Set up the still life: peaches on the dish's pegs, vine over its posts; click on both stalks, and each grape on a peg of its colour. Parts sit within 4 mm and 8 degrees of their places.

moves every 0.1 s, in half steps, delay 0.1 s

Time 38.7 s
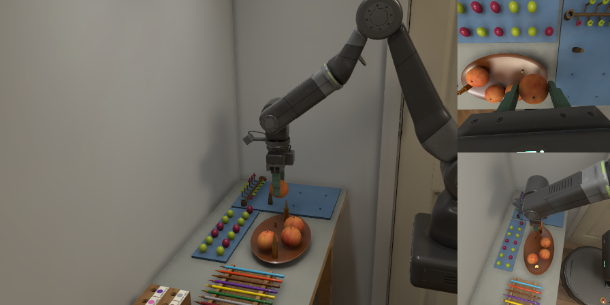C520 R524647566501600500526499596055e581524533

R494546481
R501556496
R503552499500500500500
R503538499
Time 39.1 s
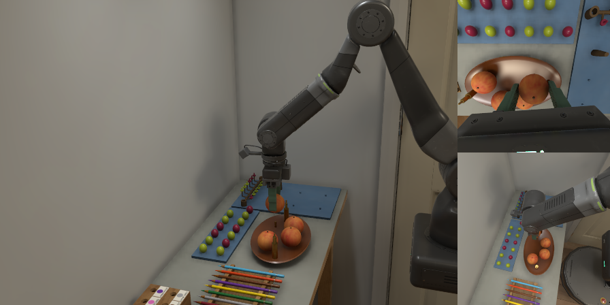C520 R522657561500600500525500597055e575528532

R503518499
hold
hold
R502500501
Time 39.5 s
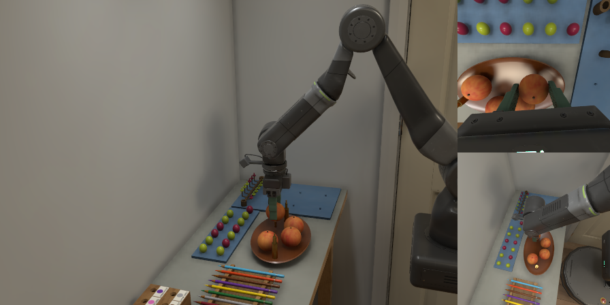C520 R522662561500600500525500597055e572530532

R502504501
R502508501
R502510501
R502510501
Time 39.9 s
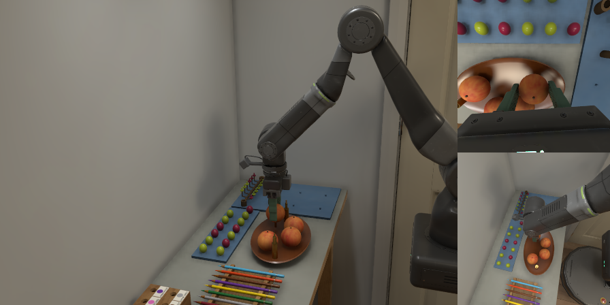C520 R522663561500600500525500597055e571531533

R503508499
R503508499
R501508498
R500508500
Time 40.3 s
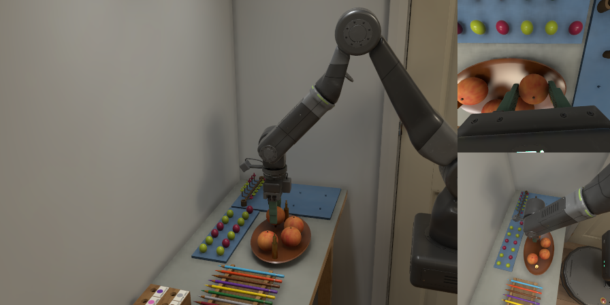C520 R522665561500600500525500597055e570532533

R502508501
R503510499
R503510499
R501508498
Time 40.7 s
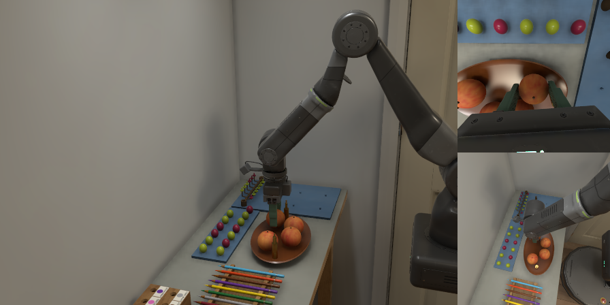C520 R522668561500600500525500597055e568533534

hold
R503498499
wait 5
R500498500500500500510
R500498500500500500507
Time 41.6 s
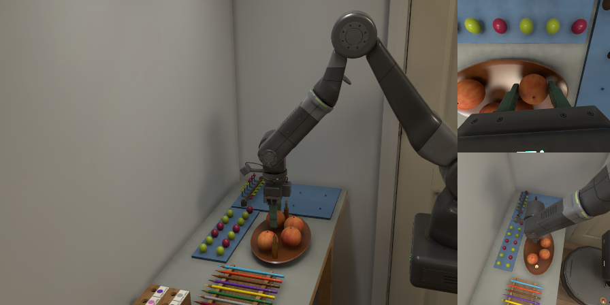C520 R522668561500600500525500597055e568533534

hold
hold
hold
hold
